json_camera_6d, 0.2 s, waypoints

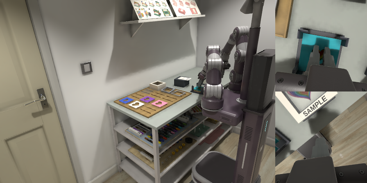R 764 -138 1617, 5 89 46, 97 -15 17, 0. L 559 -57 1608, -19 78 59, 71 -31 63, 12. Base. Camera 1445, -8 -93 -37
{"right": {"position": [0.764, -0.138, 1.617], "rotation": [-0.216, -0.440, 0.872, 0.975, -0.147, 0.168], "gripper": 0.000}, "left": {"position": [0.559, -0.057, 1.608], "rotation": [-0.680, -0.538, 0.498, 0.710, -0.311, 0.632], "gripper": 0.012}, "base": [0.000, 0.000, 0.000]}

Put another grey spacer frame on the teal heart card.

{"right": {"position": [0.764, -0.138, 1.617], "rotation": [-0.216, -0.439, 0.872, 0.975, -0.148, 0.167], "gripper": 0.000}, "left": {"position": [0.551, -0.079, 1.598], "rotation": [-0.677, -0.540, 0.501, 0.713, -0.310, 0.630], "gripper": 0.012}, "base": [0.000, 0.000, 0.000]}
